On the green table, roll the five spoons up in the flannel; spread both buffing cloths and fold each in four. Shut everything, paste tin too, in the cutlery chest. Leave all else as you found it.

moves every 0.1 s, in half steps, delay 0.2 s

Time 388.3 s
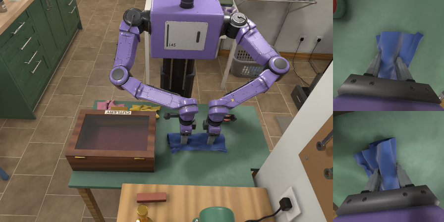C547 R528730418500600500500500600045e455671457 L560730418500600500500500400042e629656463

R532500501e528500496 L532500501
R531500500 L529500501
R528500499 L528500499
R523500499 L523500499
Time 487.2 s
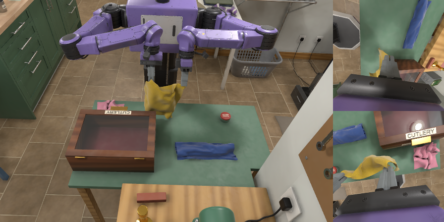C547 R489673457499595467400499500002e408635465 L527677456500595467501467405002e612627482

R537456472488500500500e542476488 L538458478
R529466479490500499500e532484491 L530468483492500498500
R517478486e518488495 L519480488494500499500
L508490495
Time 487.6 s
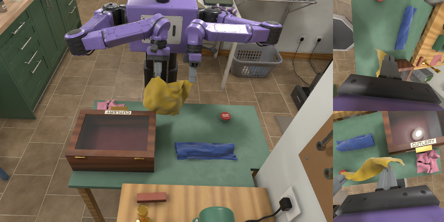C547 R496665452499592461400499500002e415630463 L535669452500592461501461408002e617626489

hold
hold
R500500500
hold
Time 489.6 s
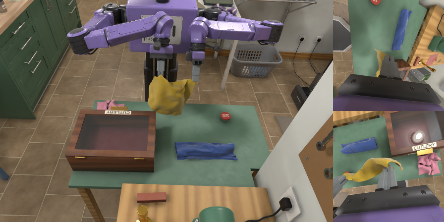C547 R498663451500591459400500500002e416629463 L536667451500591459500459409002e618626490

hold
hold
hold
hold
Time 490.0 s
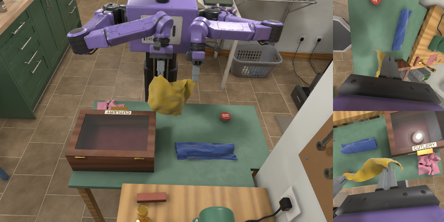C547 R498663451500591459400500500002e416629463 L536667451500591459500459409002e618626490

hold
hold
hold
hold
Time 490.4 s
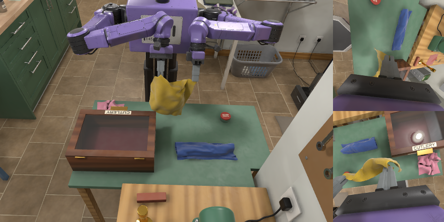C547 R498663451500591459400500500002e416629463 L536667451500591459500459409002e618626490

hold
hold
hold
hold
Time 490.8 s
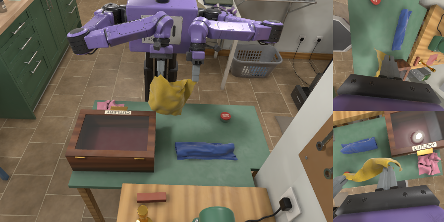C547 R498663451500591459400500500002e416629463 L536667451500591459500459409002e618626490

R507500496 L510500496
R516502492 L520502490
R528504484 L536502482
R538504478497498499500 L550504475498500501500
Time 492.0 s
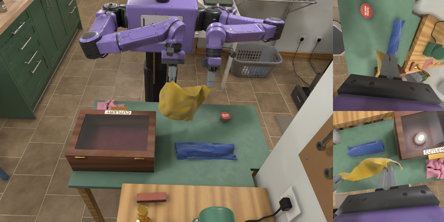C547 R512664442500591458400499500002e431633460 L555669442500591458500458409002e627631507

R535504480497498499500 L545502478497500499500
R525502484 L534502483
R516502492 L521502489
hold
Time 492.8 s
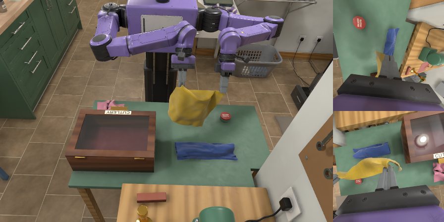C547 R520665438500590457400500499002e438634460 L566670436500590456500456410002e629632514

hold
hold
hold
hold
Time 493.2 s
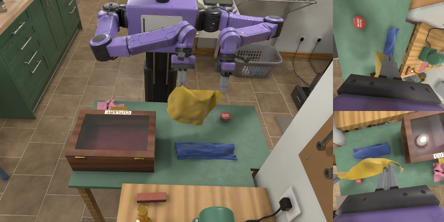C547 R520665438500590457400500499002e438634460 L566670436500590456500456410002e629632514

R498498485497500499500e499512498 L498498489497500499500
R495498470493500500500e498520501 L497496473493500500500e499504491
R493498448487500499500 L493496452488500500500e492504472
R490498433485500498500 L491494434486500500500e492504465
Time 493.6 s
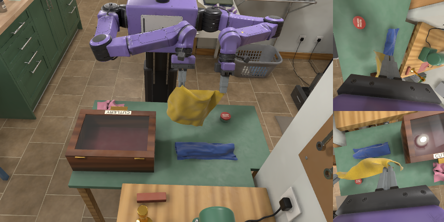C547 R520665437500590456400500499002e438635460 L566670436500590456500456410002e629632513

R487500420483500499500 L488494422484500501500
R486500414481500500500 L487494416481500500500
R484502415478500500500e494528502 L486496414479500501500
R484502415478500500500e492530503 L485496413478500500500
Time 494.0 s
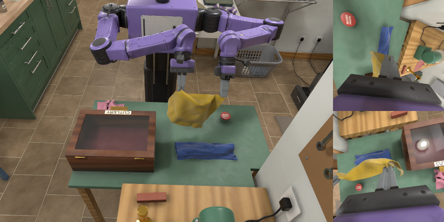C547 R519665427500586450400500499002e437639460 L564669426500586450500450414002e627633507

R480508413478500500500e488532503 L481504410479500501500
R476514411481500500500e488528503 L478510405481500500500
R476526413481500500500e483526504 L478520410481500500500
R479534426483500499500e482526505 L478528421483500499500
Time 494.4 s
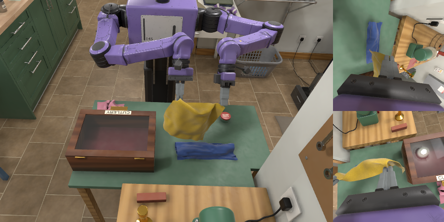C547 R516666413500580440400500500002e436644460 L562669412500581441501441419002e624634499

R485546455490498499500e486526504 L485538450490500499500
R491552487499498498500e489528505 L493548481498500501500
R496564517507500500500e490530506 L498560511506500501500
R499572536512500500500e488532508 L500570531512500500500
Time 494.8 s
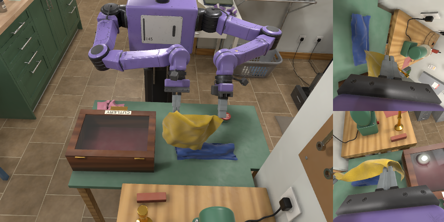C547 R513672402500576435400500500002e434648461 L559674400500576435500435424002e620636493

R501580549514500500500e491534508 L499576543514500500500
R500580557517500501500e489534509 L499578550516500499500
R500578559519500500500e492534510 L498574553517500501500
R501572561519500500500e492532510 L499570555519500500500
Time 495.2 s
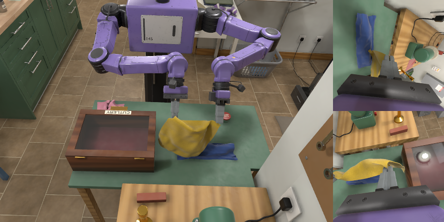C547 R513683407501579439400500500002e432653462 L559684404500580440501440420002e621639494

R502568563521500499500e496530509 L503566557520500502500
R506564565522500500500e496528509 L504562562522500500500
R507562567522500500500e501526509 L505560563522500500500
R508560568522500500500e504526510 L507558567521500499500
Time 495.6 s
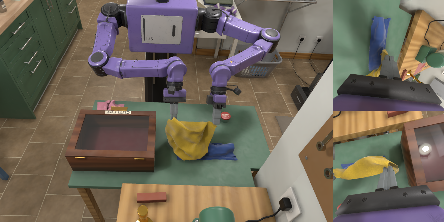C547 R513694417501585448400501500002e431658464 L559696413500585448501448415002e623640497

R510558572522500500500e504526510 L508556568521500499500
R508556573522498500500e504526510 L509554570522500500500
R510556575522498500500e504526510 L509554570522500500500
R508554573522500500500e505526511 L509554570522500500500
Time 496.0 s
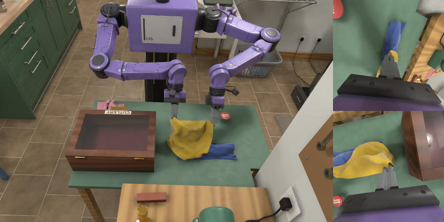C547 R515704428500591458400500500002e432662465 L560705424500591458501458409002e624642500

R511554573522500500500e506528513 L509554570522500500500
R511554573522500500500e508526512 L511552569522500500500
R511552573522500500500e509528513 L510550572522500500500
R512550575522500500500e509526513 L511548573523500499500
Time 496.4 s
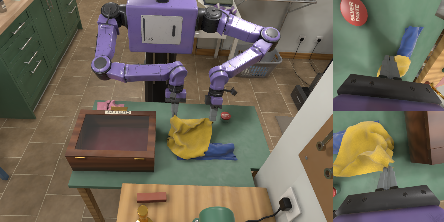C547 R516713439500595469400500500002e433666467 L562713434500595468501468405002e626642504

R512548578523500499500e509526513 L512546575523500499500
R512546578523500499500e509526513 L512544575523500499500
R513544580523500499500e509526513 L511542576523500499500
R510540579523500499500e510526515 L511540576523500499500
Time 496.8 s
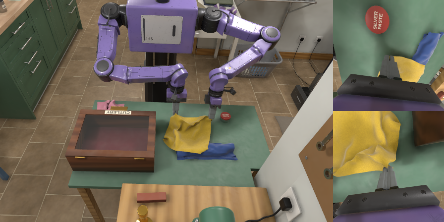C547 R518721451500598480400500500002e434670469 L563721446500598480501480402002e627643507

R511536576522498500500e510524515 L510534575522500500500
R509530570519500500500e507522515 L508530568522500500500
R506524558516500499500 L508522557517500501500
R505518544513500499500 L504516543514500500500
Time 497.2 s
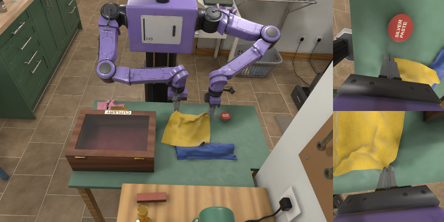C547 R520727463500600492400500500002e436674471 L565727458500600492501492400002e628643510

R501512528 L503510527
R502506515
hold
R501500502
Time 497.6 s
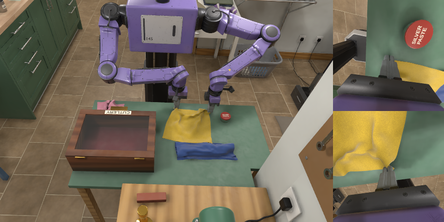C547 R520730470501600499400501500002e436676472 L566730465499600499501499400002e628643512

hold
hold
R498500501501500502500 L500502504
R499502503 L501502509
R499504506 L504504517
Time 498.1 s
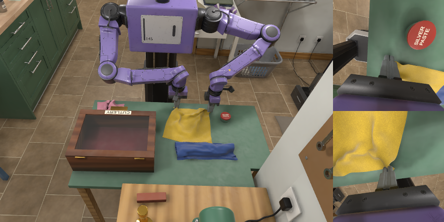C547 R520730471501600499400501500002e436676472 L566730465499600500501500400002e628643512

R500504507 L506506520502502499500
R500504507 L505506518
R499504506501500502500 L505506516
hold
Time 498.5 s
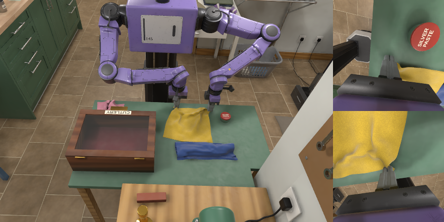C547 R520730472500600500400500500002e436676472 L566730468500600500500500400002e629643513

hold
hold
hold
hold
hold
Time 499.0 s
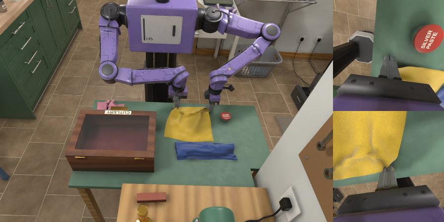C547 R520731472499600500400499500002e437676472 L567731469500600500500500400002e629643514

R501502502
hold
R501504502
R500504500
R499504498500500500510 L501504502499500498510
R494504499 L500504504
R488502500500500500515 L499502510500500500509
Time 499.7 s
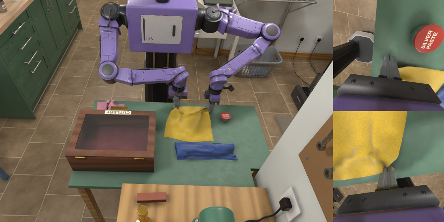C547 R520731472499600500400499500002e437676472 L567731469500600500500500400007e629643514

R486502500 L499500513
R486502500500500500519 L500498512500500500505
R488502500 L499500510
R490502499500500500513 L500502507500500500505
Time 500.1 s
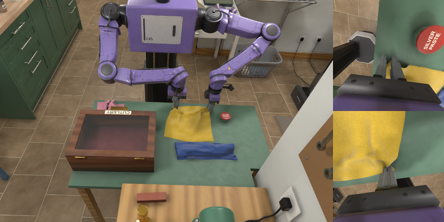C547 R519732472499600500400499500013e435676472 L567731470500600500500500400021e629643515

R490500499 L500502507
R490498499500500500504 L500504507500500500504
R491500501 L500504507
R493502500500500500505 L500504507500500500505
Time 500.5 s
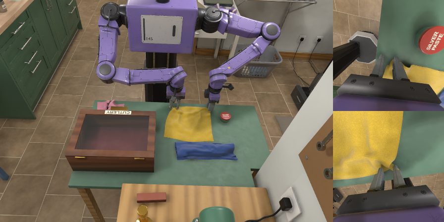C547 R517732472499600500400499500030e433676472 L567731472500600500500500400030e630643516

R493502500 L500504507
R493504500500498500505 L500504507500500500505
R491504501 L500502507
R491504501 L500502507
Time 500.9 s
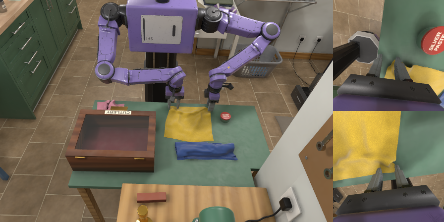C547 R516732472500600500400500500040e432675472 L567732473500600500500500400040e630643517

R493504500
hold
hold
hold
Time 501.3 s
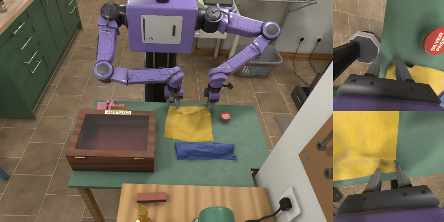C547 R515732472500600500400500499040e431675472 L567732473500600499500499400040e630642517

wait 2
R499496498501502502497 L500494500
R499486498501502502505 L500486500502500499496
R499472498 L501472497
R500460500e500482488 L500462496502500499497
R499456498e500482488 L499456491
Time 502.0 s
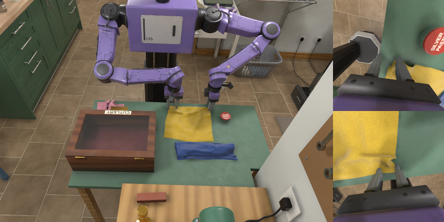C547 R515731472499600500400499500035e431674471 L567731474500600500500500400036e630642518

R500458500 L500456488
R500464496 L500464488
R501472497500500500497 L500472488
hold
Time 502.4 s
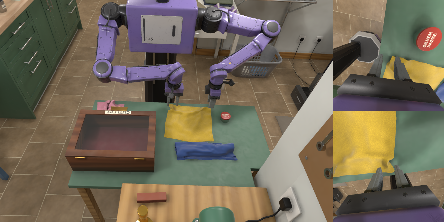C547 R515724472499600500400499500035e431671469 L567724472501600500500500400034e630640519

R500492500 L500492496
hold
hold
hold
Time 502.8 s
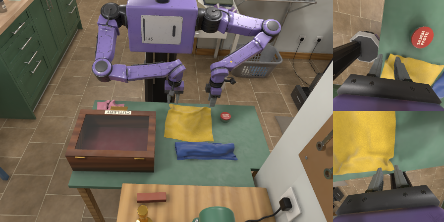C547 R515722471499600500400499500032e431670469 L567721471501600500500500400034e630640519

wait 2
R501506502 L499506498
R502512503 L498514497
R502524506 L498526494
R503532508499500498500e500522514 L497534492
R504536510e501526516 L498538489498500501500
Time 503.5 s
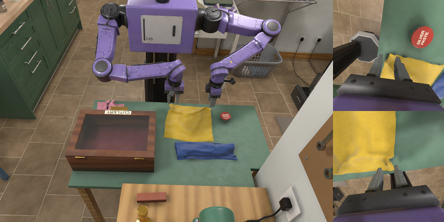C547 R515723472499600500400499500032e432670469 L567722471501600501500501400034e630641517

R504536510e501526516 L496536490
R504530510 L497530492
R502524506 L498524494
R502516503
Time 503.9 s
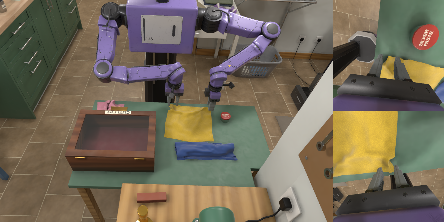C547 R516728473500600500400500500032e432674471 L566728469500600500500500400034e629642514

R501508502 L499508498
hold
hold
hold
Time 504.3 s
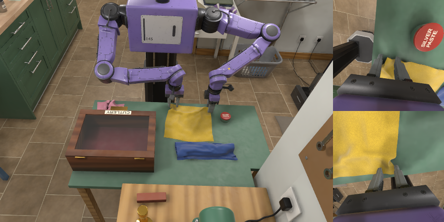C547 R516731474500600500400500500032e432675472 L566731468500600500500500400034e629643513

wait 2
R500502500 L500502500
R500504500 L500504500
R500506500 L500506500
R500506500 L500506500
R500506500 L500506500
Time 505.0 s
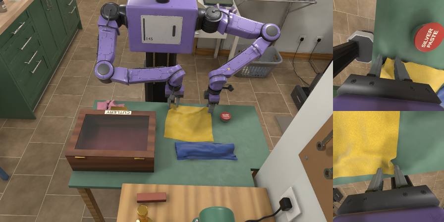C547 R516731474500600500400500500032e432675472 L566731468500600500500500400034e629643513

R500506500500500500497 L499506498500500500496
R500506500
R502508499500500500494 L499504498500500500497
R503506501 L500504496
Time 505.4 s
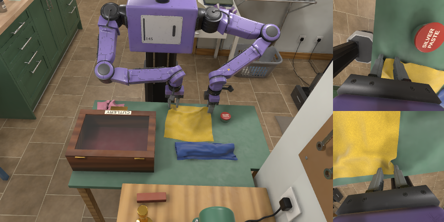C547 R516732474500600500400500500029e432675472 L566732468500600500500500400030e629643513

R503506501500500500497 L500504496501500502496
R504504500
R504504500500500500496 L501506494501500502496
L501504494
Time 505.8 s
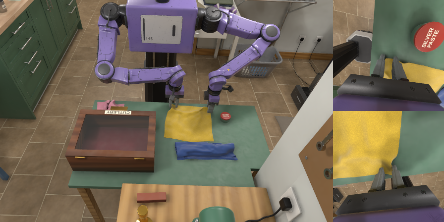C547 R517732474500600500400500500022e433675472 L566732468500600500500500400023e629643513

R504506500500500500497 L501504494502500499496
L500504493
R504504500500500500496 L500504493500500500497
R504504500 L500504493500500500500
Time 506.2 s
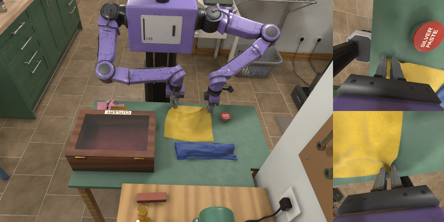C547 R517732474500600499400500500016e433675472 L566732467500600500500500400015e628643512

R504504500500500500497 L501504494500500500497
R504504500 L501504494
R504504500503500501495 L501506494500500500495
R506504498 L500504493500500500495
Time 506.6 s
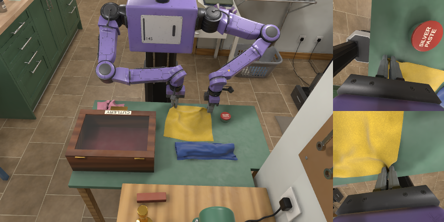C547 R518732474500600499400500500009e434675472 L566732467500600500500500400010e628644512

hold
R503506498500500500500 L501504494
hold
hold
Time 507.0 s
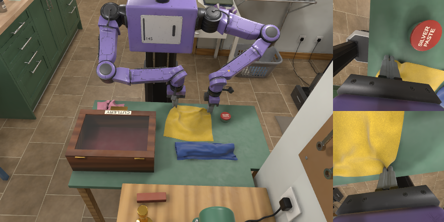C547 R518732474500600500400500500002e434675472 L566732466500600500500500400003e628644511

hold
R501494497 L502494496
R500482496503500501500 L501482494502500499500
R499464491504500500500 L501464490504500500500
R499448487504500500500e498474485 L499450487506500498500
R495440482507500500500e498472485 L496442483509500499500
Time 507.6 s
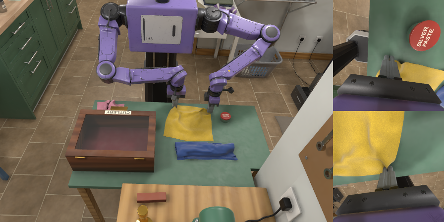C547 R518731473500600501400500500002e434674471 L566731465500600500500500400003e628643511

R496436474507500500500e498468482 L498440478511500498500
R497440466510500501500e500466481 L497444469513500499500
R496442457510500501500e500466481 L498448459514500500500
R497450450512500500500e502470485 L496454453516500499500
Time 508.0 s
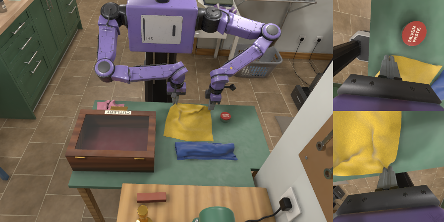C547 R518721470500600504400500500002e434669468 L566722463500600505500505400003e628641509

R495458444512500500500e501472487 L497462447517500501500
R495468439512500500500e505478490 L495470444519500500500
R494474435512500500500e509482492 L496476441519500500500
R495482432512500500500e513486494 L495482437519500500500
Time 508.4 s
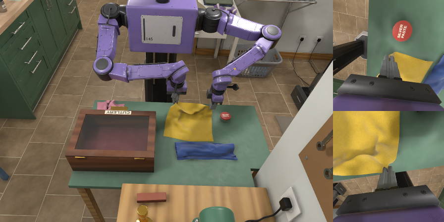C547 R517713463500599510400500500002e434664466 L565715455500599514500514401003e625640501

R495488429512500500500e516488495 L494486435519500500500
R494500431510500501500e519492497 L494496435519500500500
R495508432510500501500e523498499 L495508437521500499500
R496520434510500501500 L496518438521500499500
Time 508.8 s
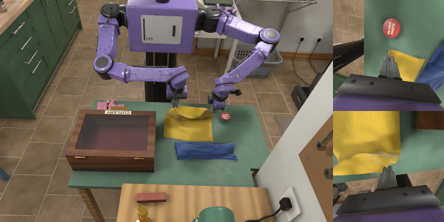C547 R517711452500599517400500500002e436662465 L565712445500597524500524403003e619640491

R495530437512500500500 L496528441522498500500
R496538438512500500500 L495534444520500502500
R494542442512500500500 L496540446519500500500
R496546448512500500500 L497544450516500499500
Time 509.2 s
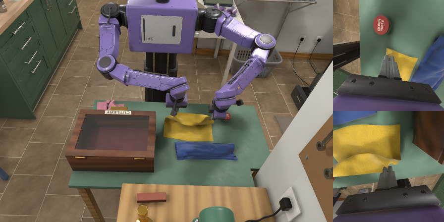C547 R516714441500597523400500500002e441662465 L564715435500593536500536407003e610642481

R496548453511500498500 L498546452514500500500
R496550457509500499500 L498546459512500500500
R498548463509502499500 L497546466512500500500e440538469
R498542471 L498540475509500499500
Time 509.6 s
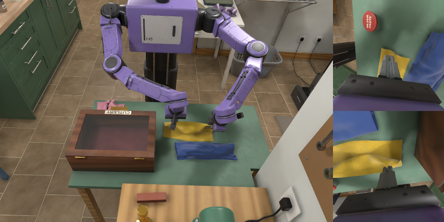C547 R515721433500595530400500499002e449663467 L564721427500589545500545411003e600646472

R499532479504500500500 L499532484
R500520488 L499520491504500500500
L500510496
hold
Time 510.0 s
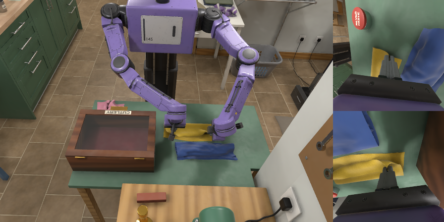C547 R515727428500594534400500500002e456662468 L563728423500587550500550413003e593651469

hold
hold
hold
R500500500500500500532 L500500500500500500521
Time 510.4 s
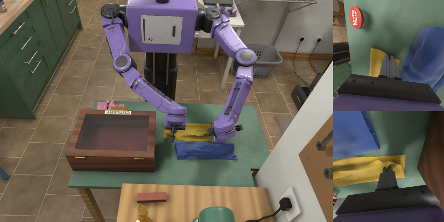C547 R515728428500594534400500500002e457662468 L563728423500586550500550414003e592651469

hold
hold
hold
hold
hold
